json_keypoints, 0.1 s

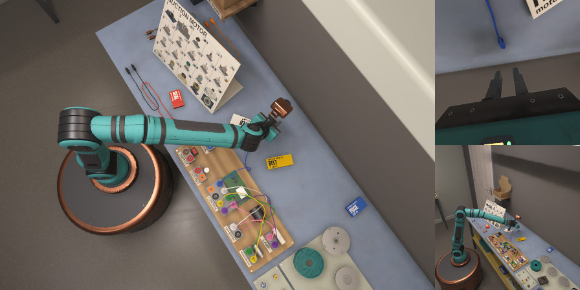R 629 -586 88, 72 -18 -67, 23 97 0, 24. Base. Camera 184 -614 1268, 19 14 -97, 57 -82 -1
{"arm": {"points": [541.9, -564.4, 167.8, 623.7, -606.8, 87.9, 634.0, -564.2, 87.8]}, "base": [0.0, 0.0, 0.000]}

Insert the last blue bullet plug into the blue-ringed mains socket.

{"arm": {"points": [543.1, -571.8, 147.1, 631.0, -609.6, 71.5, 638.7, -566.5, 71.5]}}
